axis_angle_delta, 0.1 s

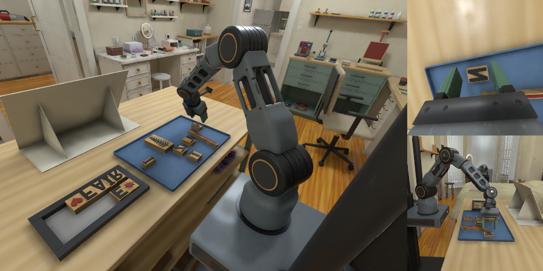R 502 -277 910, 0 -50 -87, -100 1 0, 58. Base. Camera 29 413 1351, 45 -71 -55, -81 -58 8

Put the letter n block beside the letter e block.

position: 0.0 0.0 -0.3; rotation: -0.68 -0.25 0.69 0.4
base: 0.0 0.0 0.0
